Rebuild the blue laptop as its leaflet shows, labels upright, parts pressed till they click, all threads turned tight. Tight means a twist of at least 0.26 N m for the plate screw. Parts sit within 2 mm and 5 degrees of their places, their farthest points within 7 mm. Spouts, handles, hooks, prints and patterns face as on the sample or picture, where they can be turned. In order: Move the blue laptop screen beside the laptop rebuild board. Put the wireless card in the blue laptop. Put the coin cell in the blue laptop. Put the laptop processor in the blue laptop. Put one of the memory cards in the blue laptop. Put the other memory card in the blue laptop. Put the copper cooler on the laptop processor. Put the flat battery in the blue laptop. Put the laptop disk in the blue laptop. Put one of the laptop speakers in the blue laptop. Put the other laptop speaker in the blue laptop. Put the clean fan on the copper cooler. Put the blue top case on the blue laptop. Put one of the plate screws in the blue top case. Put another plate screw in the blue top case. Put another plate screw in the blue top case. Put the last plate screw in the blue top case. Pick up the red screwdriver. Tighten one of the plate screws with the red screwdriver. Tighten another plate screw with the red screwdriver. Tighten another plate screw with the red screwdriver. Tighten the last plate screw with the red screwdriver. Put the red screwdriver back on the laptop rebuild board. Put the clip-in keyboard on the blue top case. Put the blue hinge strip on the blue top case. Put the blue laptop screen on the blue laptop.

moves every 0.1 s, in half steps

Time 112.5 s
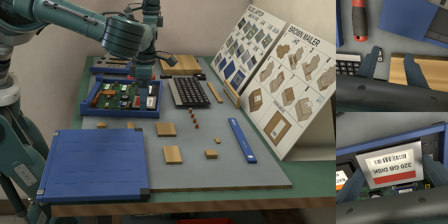C522 R485623565499600500498500400099e477555491 L487601650501600499504501600044e425528689

hold
hold
R500500500500500500510
R500500500500500500508
hold
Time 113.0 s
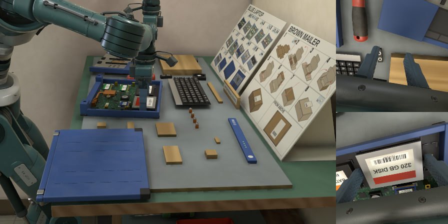C522 R485623565500600500498500400109e477555491 L487601650501600499504501600044e425528689

hold
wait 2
R500498500
R500494500
R500488500
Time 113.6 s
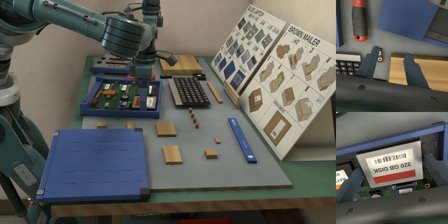C522 R485622565500600500498500400107e477555491 L487601650501600499504501600044e425528689

R500488500
R500490500
hold
hold
